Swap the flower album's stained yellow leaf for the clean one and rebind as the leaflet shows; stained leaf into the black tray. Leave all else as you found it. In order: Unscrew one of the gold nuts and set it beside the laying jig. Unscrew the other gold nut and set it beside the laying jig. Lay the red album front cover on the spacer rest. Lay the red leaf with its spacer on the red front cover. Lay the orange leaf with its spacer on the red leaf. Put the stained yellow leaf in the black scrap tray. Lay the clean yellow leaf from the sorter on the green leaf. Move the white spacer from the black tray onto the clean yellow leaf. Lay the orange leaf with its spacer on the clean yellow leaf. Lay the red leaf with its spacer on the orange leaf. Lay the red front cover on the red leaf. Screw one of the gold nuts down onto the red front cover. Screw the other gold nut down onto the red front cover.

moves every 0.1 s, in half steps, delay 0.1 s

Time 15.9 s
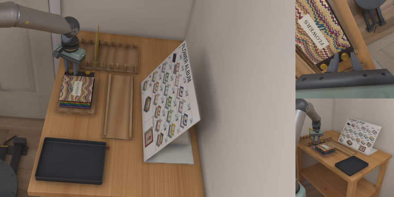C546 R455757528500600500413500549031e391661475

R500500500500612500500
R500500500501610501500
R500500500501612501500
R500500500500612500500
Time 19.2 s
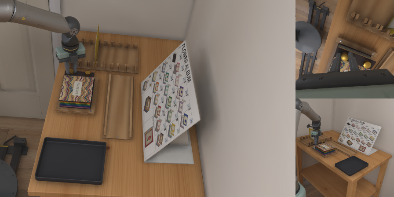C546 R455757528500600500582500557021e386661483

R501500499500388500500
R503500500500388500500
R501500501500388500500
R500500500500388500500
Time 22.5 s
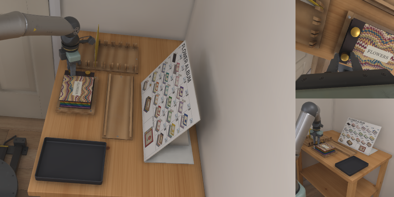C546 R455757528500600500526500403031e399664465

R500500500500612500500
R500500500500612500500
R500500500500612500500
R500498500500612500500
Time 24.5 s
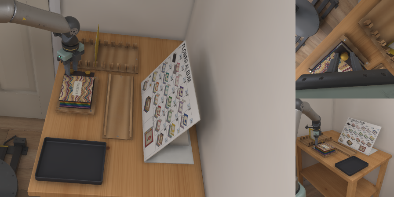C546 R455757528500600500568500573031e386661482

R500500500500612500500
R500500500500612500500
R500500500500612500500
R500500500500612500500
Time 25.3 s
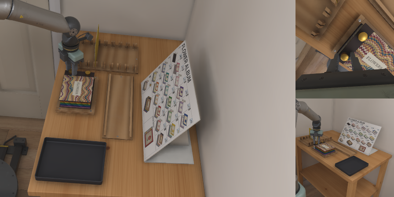C546 R455757528500600500562500421031e382661488

hold
hold
R500500500499498499469
hold
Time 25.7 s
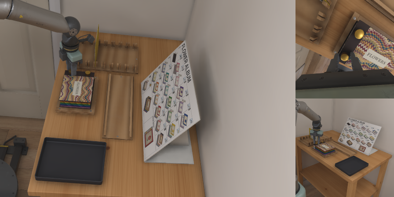C546 R455757528500600500559500419031e382661488

R500500500500500500500
hold
hold
hold
R500500500500490500500
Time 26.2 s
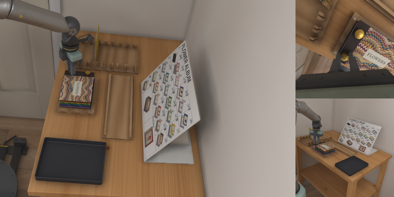C546 R455757528500600500559500419021e382661488

R500500500500448500500
R500500500500408500500
R500500500500390500500
R501500499500388500500
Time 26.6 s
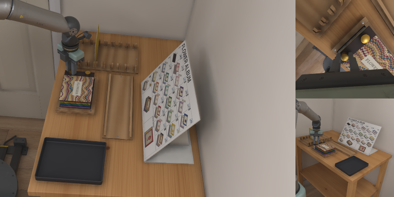C546 R455757528500600500589500455021e383661486

R501500499500388500500
R501500499500388500500
R501500499500388500500
R501500499500388500500
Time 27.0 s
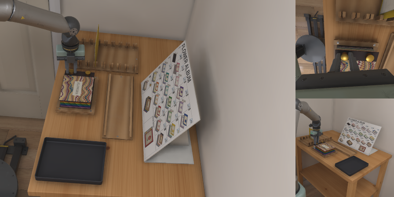C546 R455757528500600500596500528021e385661484

R501500499500388500500
R501500499500388500500
R501500499500388500500
R500500500500388500500
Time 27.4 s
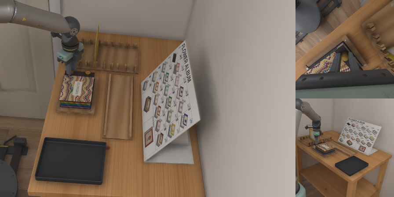C546 R455757528500600500532500595021e387661480

R501500501500388500500
R501500501500388500500
R501500501500388500500
R500500500500388500500
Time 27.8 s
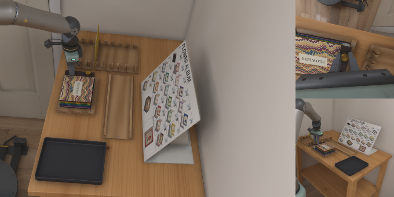C546 R455757528500600500450500586021e389661477

R500500500500388500500
R500500500500388500500
R499500501500388500500
R499500501500388500500
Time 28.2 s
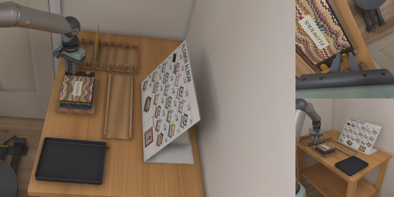C546 R455757528500600500402500519021e392662474

R499500501500388500500
R500500500500388500500
R500500500500388500500
R500500500500388500500
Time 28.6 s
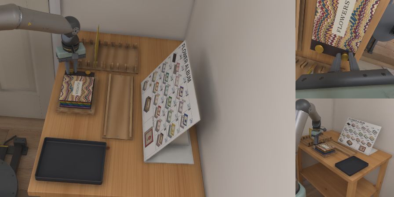C546 R455757528500600500415500447021e394662472

R500500500500388500500
R500500500500388500500
R499500499500388500500
R499500499500388500500e523510472
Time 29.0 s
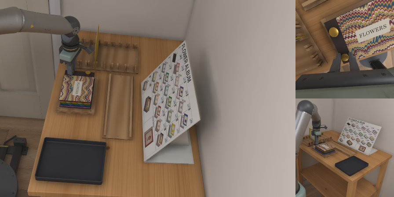C546 R455757528500600500484500401021e397663468

R500500500500388500500
R500500500500400500500
R500496500500440500500
R500492500
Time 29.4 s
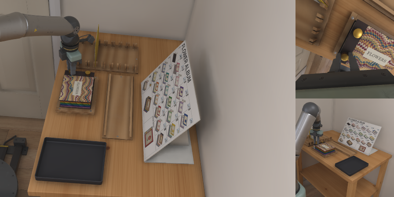C546 R455757528501600500565500424021e402666462

R500488500
R500486500
hold
hold
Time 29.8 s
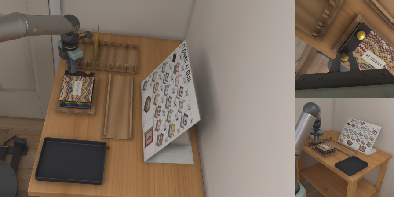C546 R455754528500600500568500426021e401665461

hold
R497498506500522500500
R494498511500548500500
R489498520500574500500
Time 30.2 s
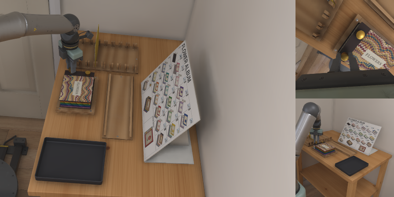C546 R455754528500600500563500422021e401665462

R486498525500596500500
R483498528500606500500
R484498527500608500500
R484498527500610500500
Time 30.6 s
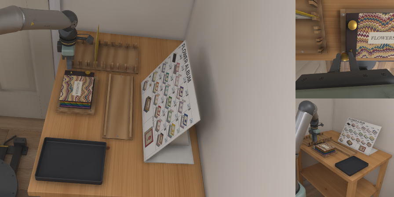C546 R452754533500600500500500400021e397663468

R483498528500610500500
R484502527500608500500
R487512524500606500500
R490534518500596500500
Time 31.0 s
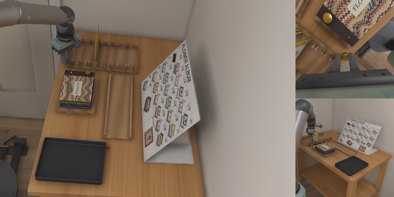C546 R448754540500600500420500440021e393663476

R493556513500580500500
R497566506500562500500
R499564501501544499500
R500550500501524499500
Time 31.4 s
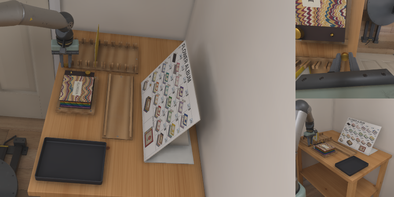C546 R446764542500600499401500488021e395664480

R500530500
R500514497
hold
R500500500
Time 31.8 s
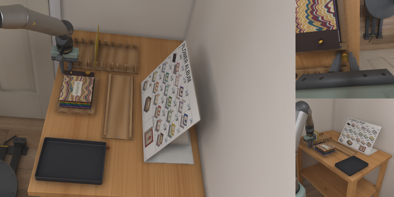C546 R446772542500600500400500498021e397666482

hold
hold
R500500500500502500510
hold
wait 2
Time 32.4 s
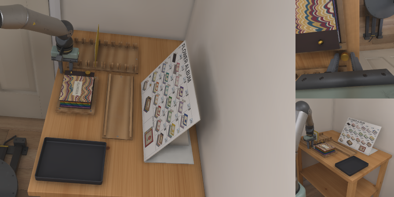C546 R446772542500600500400500499031e397666482

R500484500
R500454500
R501430499500506500500
R506422497500520500500
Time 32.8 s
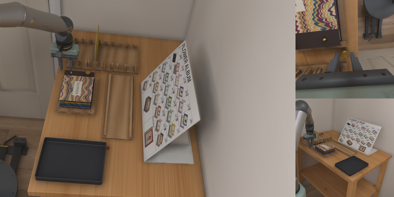C546 R446763542501600500400501501031e394664480

R511434494501544501500
R518456490501576501500
R524476487499598501500
R526488486499606501500
